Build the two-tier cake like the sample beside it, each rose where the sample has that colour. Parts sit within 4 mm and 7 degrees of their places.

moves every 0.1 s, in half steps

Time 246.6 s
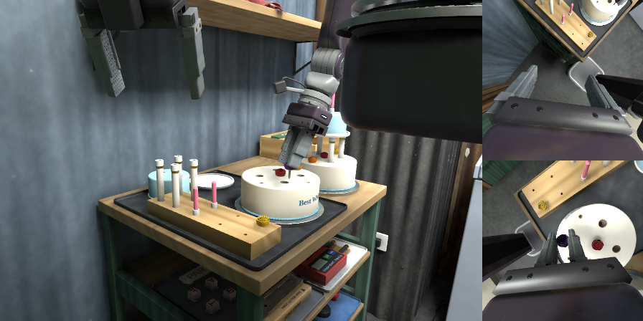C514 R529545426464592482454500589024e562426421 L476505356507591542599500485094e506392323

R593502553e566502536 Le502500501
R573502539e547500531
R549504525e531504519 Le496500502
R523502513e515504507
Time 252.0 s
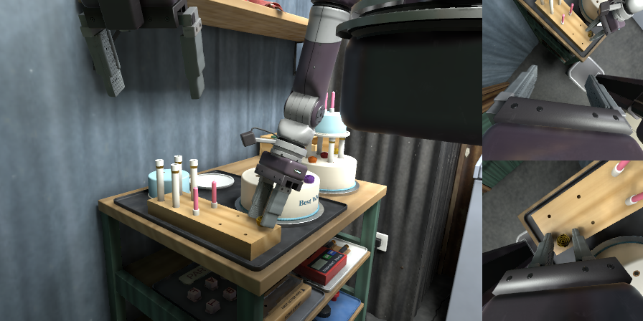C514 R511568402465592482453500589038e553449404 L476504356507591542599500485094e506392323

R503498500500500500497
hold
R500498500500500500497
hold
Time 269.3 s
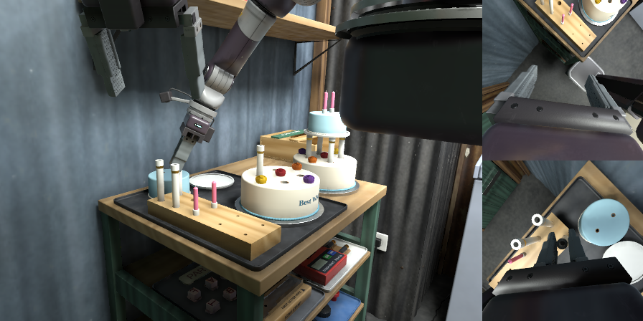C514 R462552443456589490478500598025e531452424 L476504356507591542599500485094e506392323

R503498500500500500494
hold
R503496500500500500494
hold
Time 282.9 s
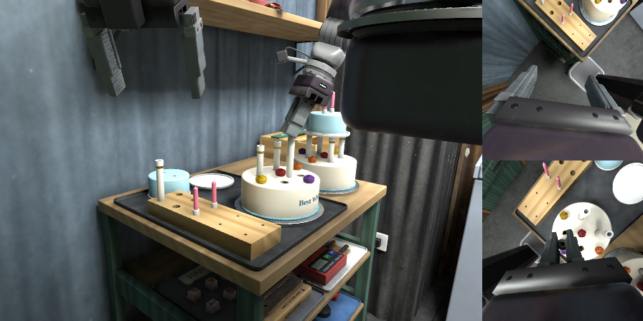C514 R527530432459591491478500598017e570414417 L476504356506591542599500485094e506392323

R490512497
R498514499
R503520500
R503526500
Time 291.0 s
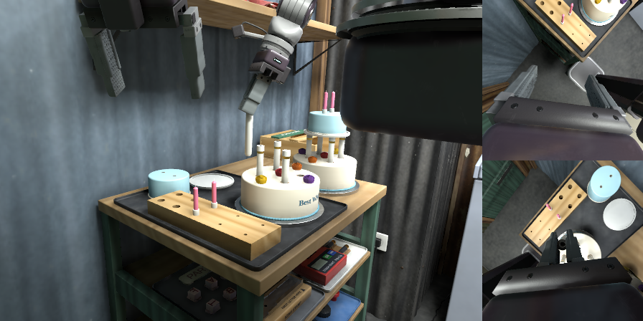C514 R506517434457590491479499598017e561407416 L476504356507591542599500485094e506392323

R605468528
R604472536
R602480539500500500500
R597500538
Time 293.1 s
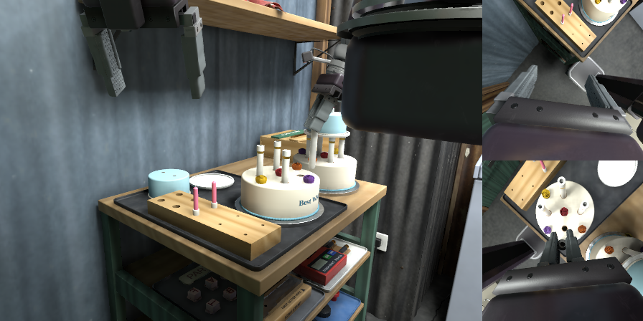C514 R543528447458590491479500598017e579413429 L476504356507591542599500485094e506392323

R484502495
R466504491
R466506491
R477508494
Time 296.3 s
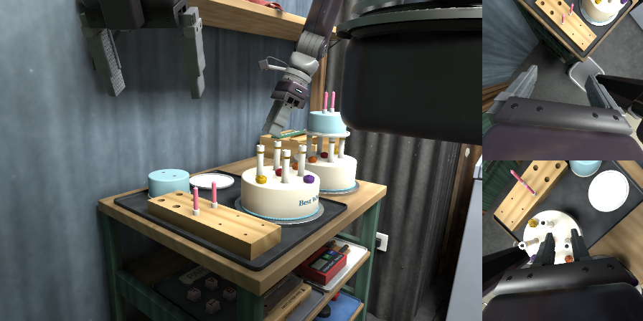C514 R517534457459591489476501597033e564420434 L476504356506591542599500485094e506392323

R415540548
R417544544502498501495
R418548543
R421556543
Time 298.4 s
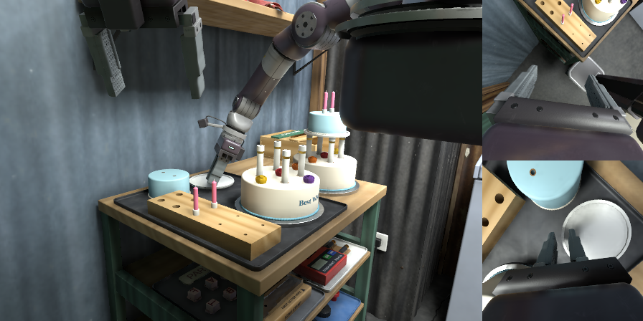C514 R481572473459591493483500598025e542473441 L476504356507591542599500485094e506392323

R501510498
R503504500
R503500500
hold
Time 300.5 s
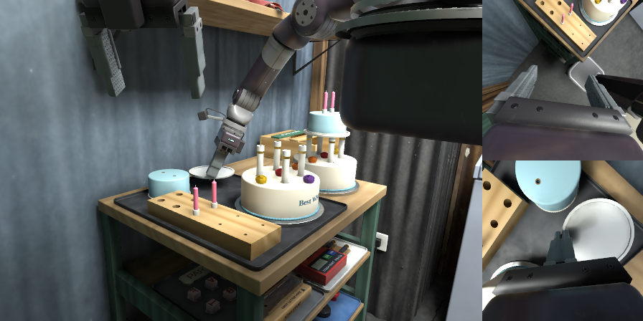C514 R481566473459591493484500599003e542466441 L476504356507591542599500485094e506392323

hold
hold
R501498498
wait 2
R503482500
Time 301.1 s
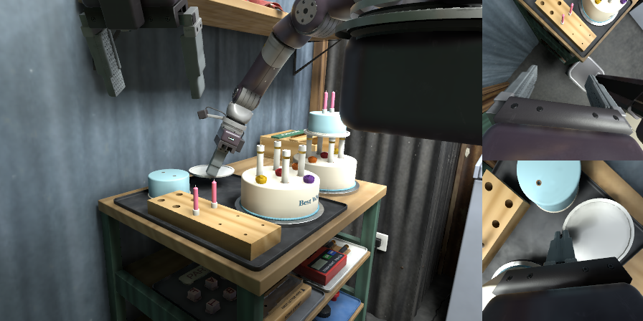C514 R481565473459591493484500599003e542466441 L476504356507591542599500485094e506392323

R505462496500498500500
R516434489
R530416481500496500500
R549410470502496501500
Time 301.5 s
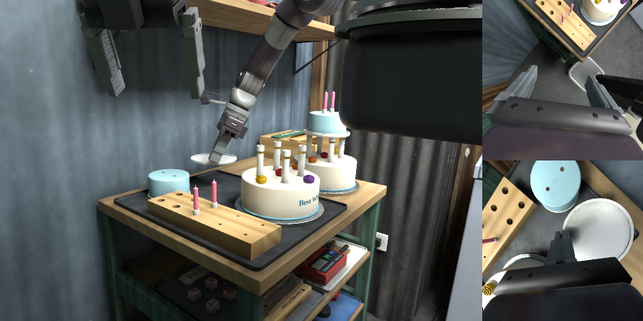C514 R484553471458591493482499598003e543451441 L476504356507591542599500485094e506392323

R565418459500496500500
R577428453498496499500
R582440450498494499500
R585450447
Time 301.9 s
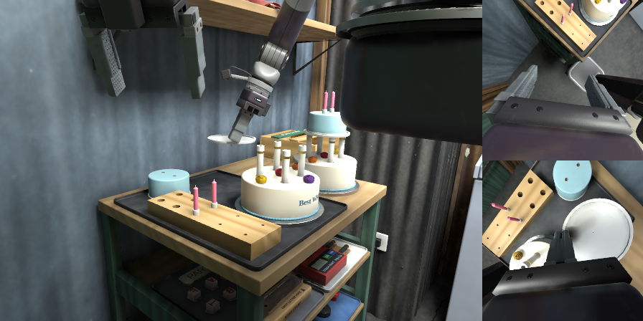C514 R497539464458590493480498598003e552430436 L476504356507591542599500485094e506392323

R587458446501496498500
R590462443501496498500
R591466442498494499500
R594470441498494499500e553454471
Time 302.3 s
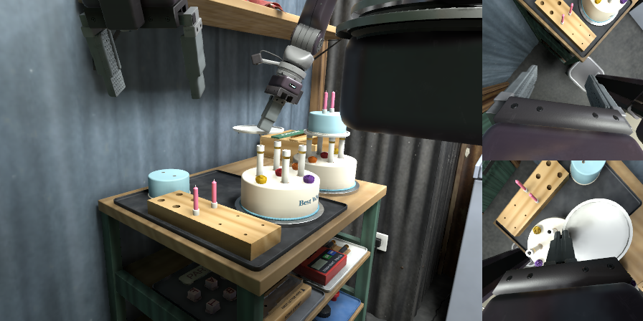C514 R517529451458591492477497597003e564417429 L476504356507591542599500485094e506392323

R594476441e553458471
R589490445501496498500
R579506450
R554520466498496499500
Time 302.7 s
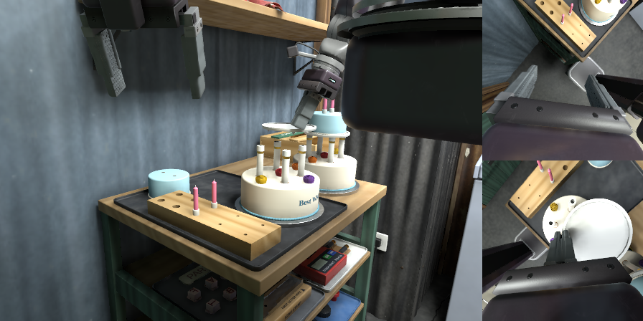C514 R536527440459591492474497597003e575411422 L476504356507591542599500485094e506392323

R526526482
R509518495
hold
hold
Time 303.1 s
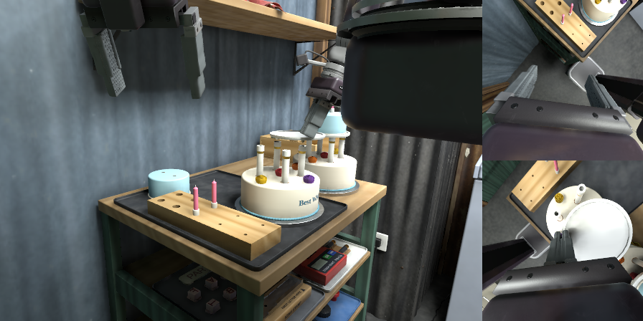C514 R539531438459591490473498596003e576413423 L476504356507591542599500485094e506392323

hold
R501498498502500501500
hold
hold
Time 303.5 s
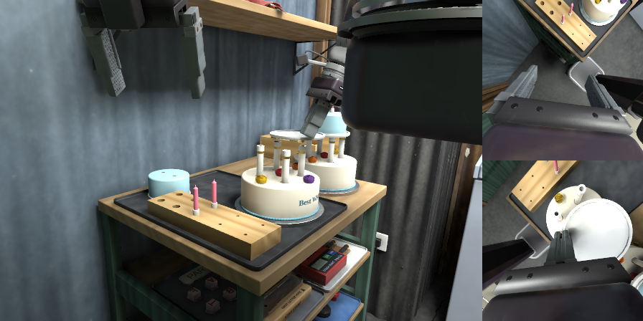C514 R539531438459591491473498596003e576414423 L476504356507591542599500485094e506392323

R491500493501500498500
R479502484502502497500
R468504473505502496500
R460504466507502498500
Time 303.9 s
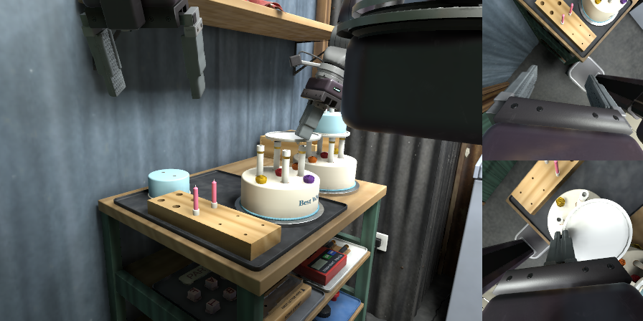C514 R535532435461592493474496596003e573414420 L476504356506591542599500485094e506392323

R462504468504502498500
R471504475503502500500
R484504488
R496508495
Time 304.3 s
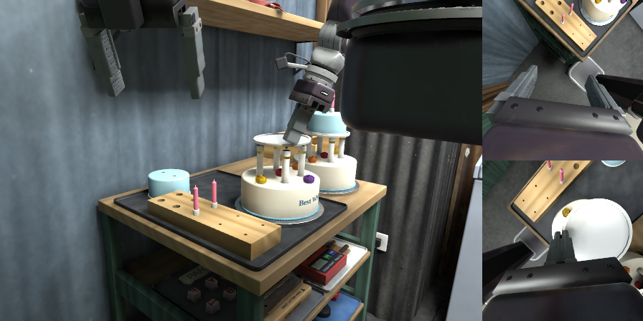C514 R528533429462592496475494597003e569415415 L476504356507591542599500485094e506392323

R503510500500500500500
R503510500
R502508501
R503506500
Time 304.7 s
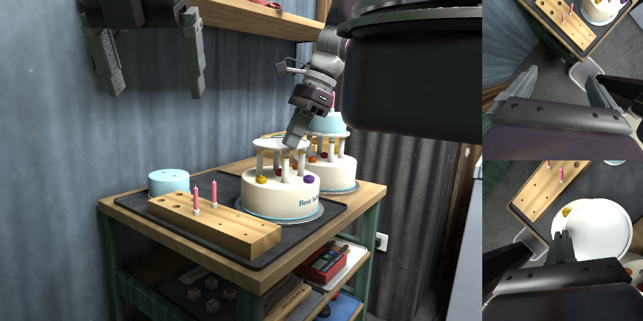C514 R528535430462592496475494597003e568417415 L476504356507591542599500485094e506392323

R504504498
hold
hold
hold
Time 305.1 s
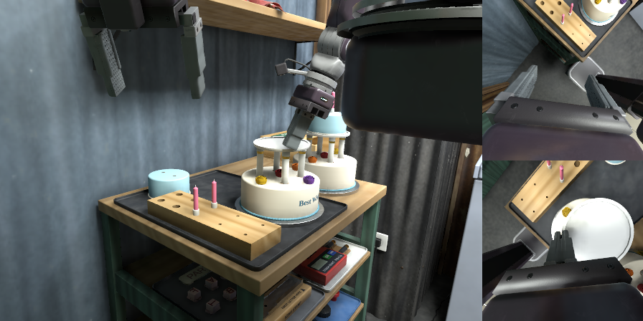C514 R528536429462592496475494597003e568418415 L476504356507591542599500485094e506392323

R500500500500500500521 L496496505501496498490
R500498500500500500523 L490500513502490497475
R501486498 L478524531502484497500
R501470498 L465552549505480496490
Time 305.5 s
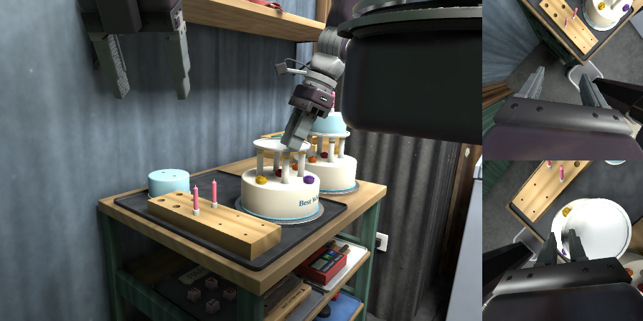C514 R528535429462592496475494597026e568417415 L473506359505590543600498492069e503394325

R500446497500502500500 L460570560505480496500
R495430494497508500496 L460576565505480496491
R485436491492516504500 L460576568505482496500
R472456493488526509500 L462572572505482496492
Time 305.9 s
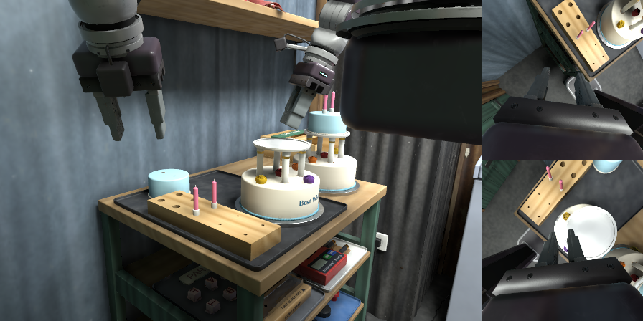C514 R526522428460592496481496598022e571406412 L464522373503588547600494505050e488408335

R458488508487530510500 L464568576504482498500
R446516524487532510496 L466566580504482498492
R438538540487532510500 L466564583505482496500
R432546551489530511500 L466562585507480498492
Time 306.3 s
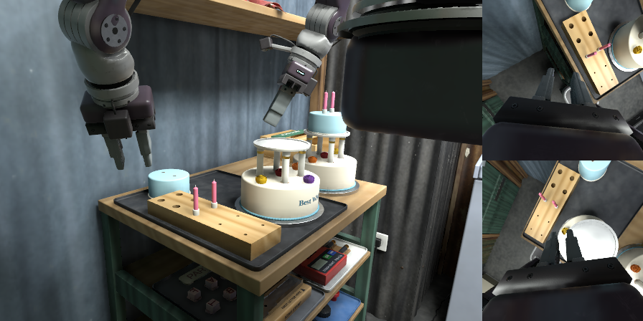C514 R515524433453588498504505600018e565411415 L456537390500587549598490518035e481424347

R432548558490528510500 L467556588507480498500
R434548562491526508497 L470552591505480496491
R436548566494524508500 L472546595505480496500
R436546569494522508500 L472544597508480496497
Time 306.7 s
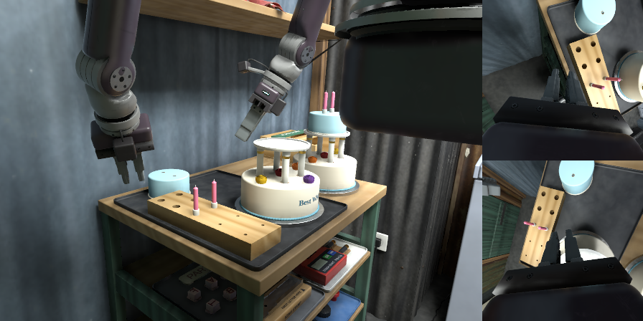C514 R501534444449586500521512597015e555425424 L450548407496586551595487530018e478439359

R437546570494520508500 L474538602508480496500
R437546570494520508500 L476532603508478496500
R438544573495520506500 L478526607508476496500
R439542574495518506500 L479518605509474495500
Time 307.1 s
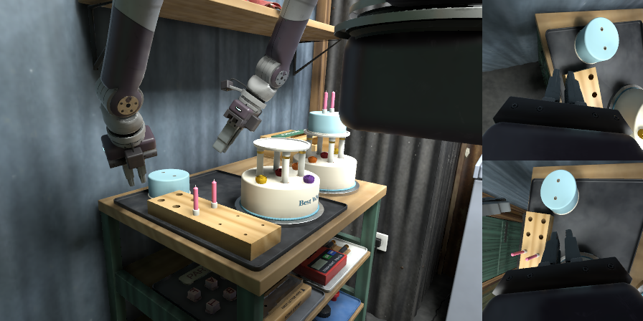C514 R486546461445583503535520591015e546439433 L444557432490584554587481545015e479454370

R439540574495516506500 L484510599511472493500
R439540574495516506500 L487502589511472493500
R441538573496514505500 L491498557508478496500
R447534568499514504500 L496496525507484498500
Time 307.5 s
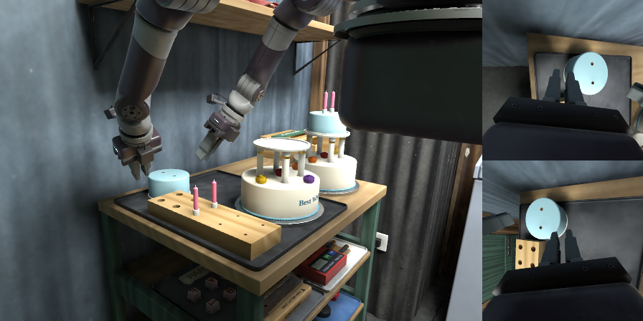C514 R472555477442582505544525586015e541457440 L440559449484581556576474559015e483465377

R463524550500510503500 L499494507
R478512531500506503500
R491504515
hold
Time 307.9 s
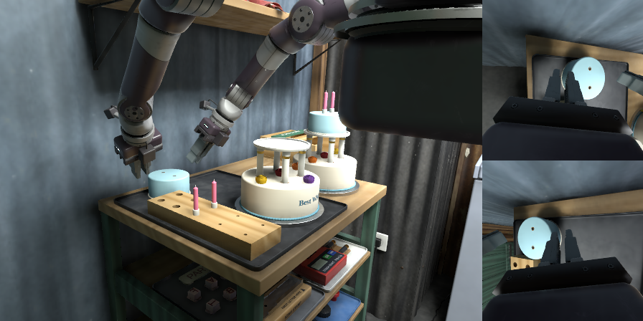C514 R466558485442581507548527584015e541470442 L440559451483580557574472561015e483466377

hold
hold
hold
hold
L504498495
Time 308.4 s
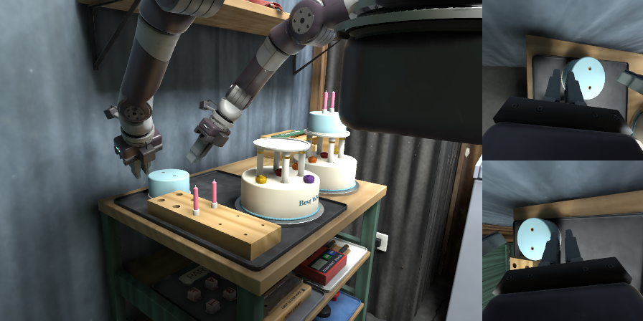C514 R466559485441581508548527584015e541470442 L440559451483580557574472561015e483466377

R504496495 L505496494
L506496492
R504496495
hold
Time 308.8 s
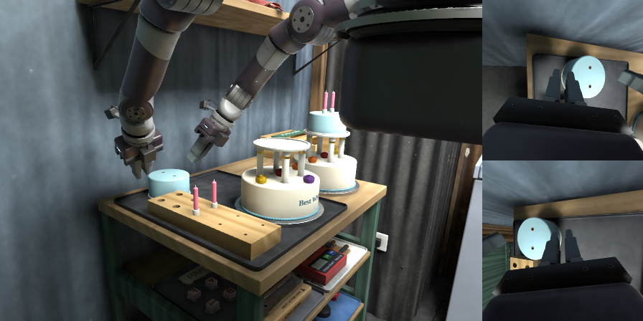C514 R466558485441581508548526584015e541469442 L441559450483580557574472561015e483465377

hold
R504500495 L501498496
R503506492 L502506494
R501516488 L503518492
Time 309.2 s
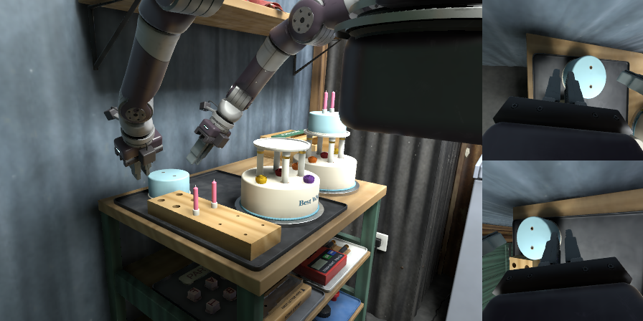C514 R467559484441581508548526584015e541470442 L440559450483580557574472561015e483466377

R500530487 L506532495
R499540489 L508540499
R496540489 L509540502
R496534489 L509536505
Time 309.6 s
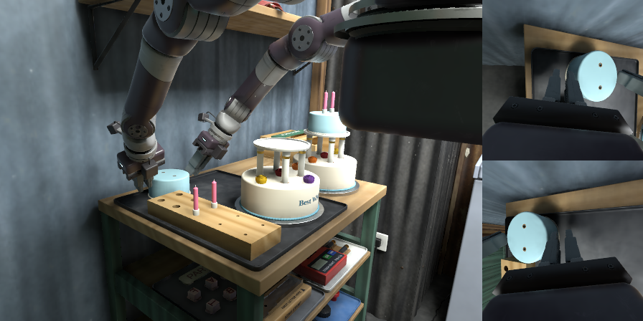C514 R465568482442581508548527584015e541479440 L441569450483580557574472561015e484475377

R495522486 L511524506
R495508486 L511510506
R496500489 L511500506
R497498490 L510498503
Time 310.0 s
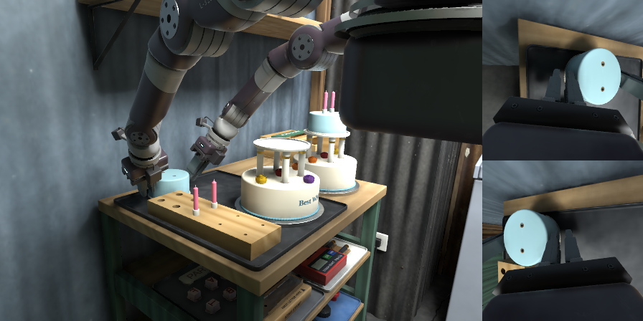C514 R464570481441581508548526584014e540483438 L443571452483580557574472561013e486480377

R497498490 L509498502
R496498489 L509498505
R497498488 L509498505
R497498488 L510498503
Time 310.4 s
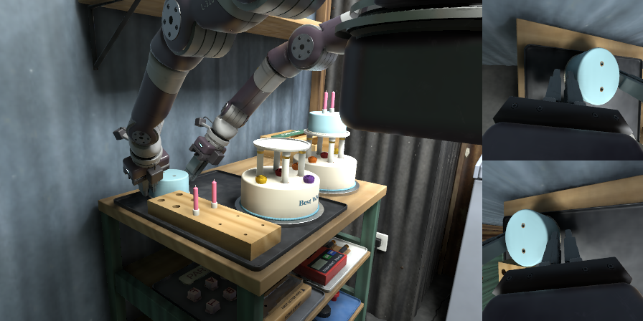C514 R463570480442581509548526584013e540483438 L443571453482580557574473561013e487481377

R497498488 L510498503
L510496503
R499494489 L510492503
R500486490 L509484502
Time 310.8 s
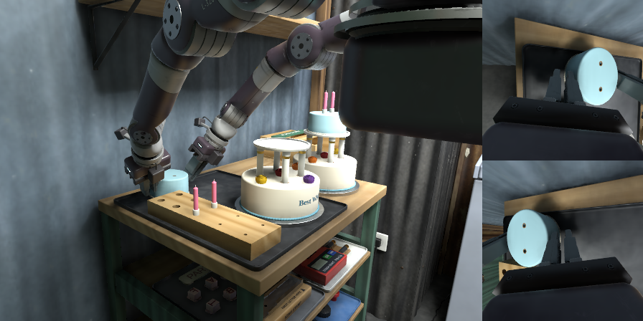C514 R463570480442581509548526584013e540483437 L444571453482580557574473562013e487480378

R501472488499500502500 L508470499
R504460488 L510460497
R508456486499500502500 L514456495
R510458487499502502500 L515458494501504498500
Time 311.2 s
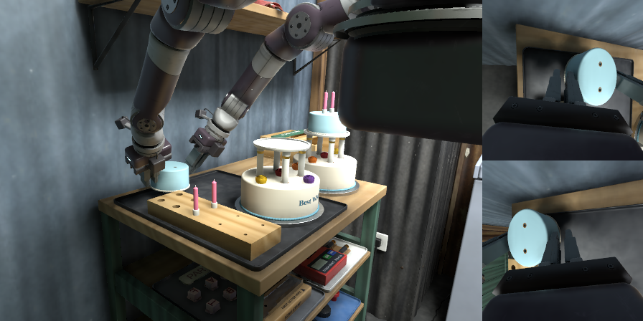C514 R464563479442581510549526583013e538473438 L445564453482580557574473561013e486472379

R509468489 L512468494
R506480489 L508480496
L507488498
L507492498
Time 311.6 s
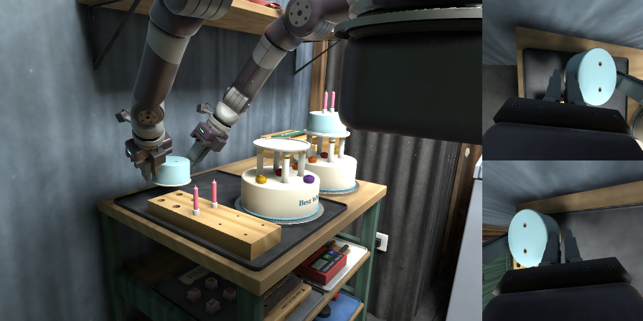C514 R465560478442581510550526583014e538467438 L446561453483580557575473561014e486467379

R502494494
hold
hold
hold
R503488492 L507488498
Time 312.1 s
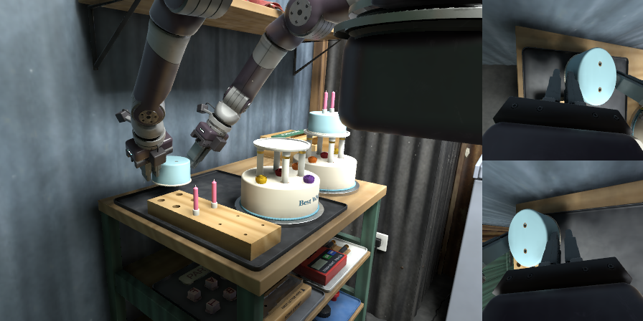C514 R465560478442581509550526583014e538467438 L446561453483580557575473561014e486466379

R507480491500502500500 L511480496502502501500
R514466485 L516466492502504501500
R523454480499504502500 L523454487501506498500
R534440473499508502500 L534440483501510498500
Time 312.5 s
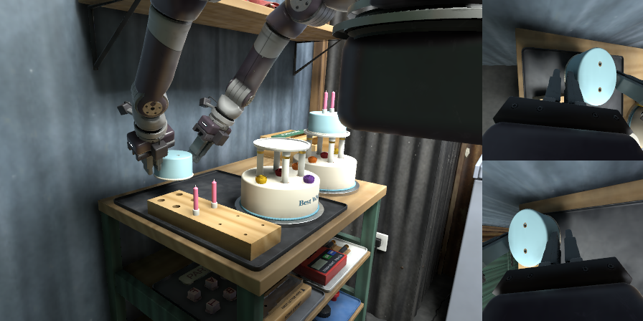C514 R468555476442581511552526582014e539458438 L448555451484580557576473559014e487459379

R546434467499510502500 L543434480500512500500
R555432462499512502500 L550432478500514500500
R561436461500514500500 L554436479501516498500
R565440459500516500500 L557438479501518498500
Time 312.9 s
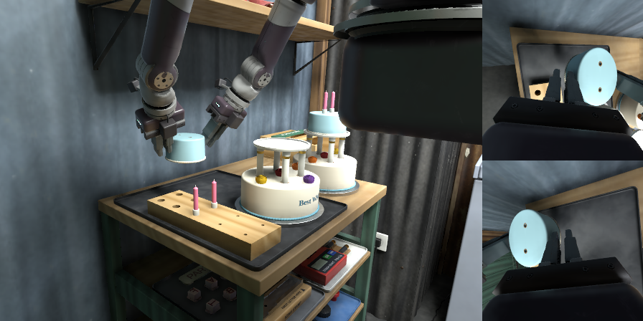C514 R479541470443580517559526576014e545440432 L457542447490580558581473552014e490443377

R568446459500518500500 L560444478501520498500
R569448460499518502500e548444454 L562446480501522498500
R572452460497518500500 L565450482501522498500
R574456461498520499500 L568454484501522498500
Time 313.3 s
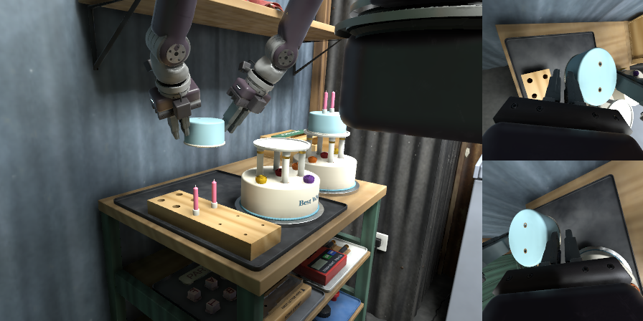C514 R493530463446580524569527567014e557428422 L469531443498580560588473540014e494430373

R575458462500522500500 L569456486501524498500
R575460462500524500500 L571460487500526500500
R574466464500524500500 L571464490501526498500
R558476471500520500500e558494449 L558474494501522498500
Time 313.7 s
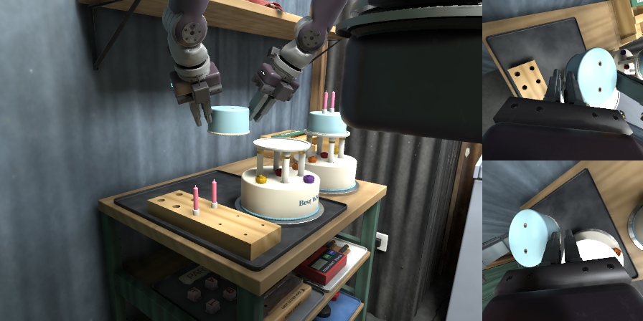C514 R510523456451581533580526554014e573423408 L482524441508580559593473524013e500422371

R539484480499514502500 L541482496501516498500
R529490485499510502500e510490490 L533488500500512497500e506486505
R528490487500510500500e499484502 L531490499500512497500e505486506
R533486487503512500500e496462499 L534488499501514498500e503494502
